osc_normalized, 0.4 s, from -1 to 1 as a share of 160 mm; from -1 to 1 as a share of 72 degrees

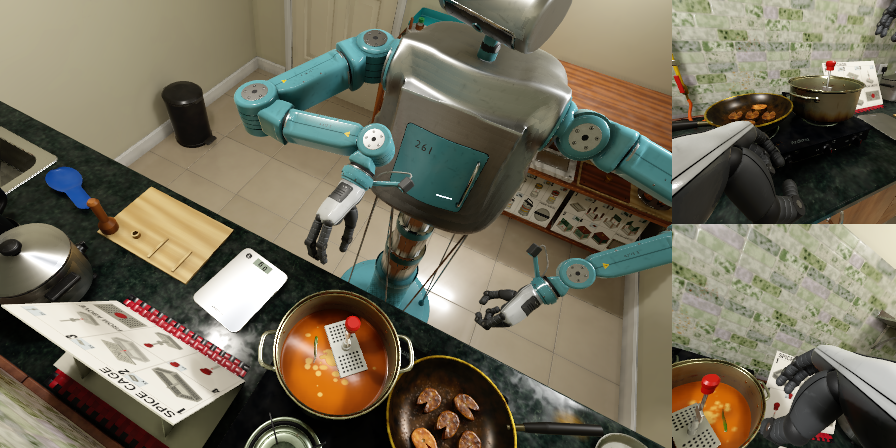R 464 -92 1223, 38 19 -91, 88 -36 29, 44, tips 15 17 124, 24 76 125, 6 76 126. L 306 237 1035, 1 -64 -77, -100 -1 0, 12, tips 18 -28 107, 17 -66 108, 6 -44 74. Base. Camera 830 63 1841, -55 -23 -80, -49 87 9

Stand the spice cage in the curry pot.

[-0.133, -0.165, 0.043, 0.039, -0.079, 0.016, 0.08, 0.000, 0.000, 0.000, 0.000, 0.000, 0.000, 0.000, 0.000, 0.000, 0.000, 0.000, 0.000, 0.000, 0.000, 0.000, 0.74, 0.000, 0.000, 0.000, 0.000, 0.000, 0.000, 0.000, 0.000, 0.000, 0.000, 0.000, 0.000]
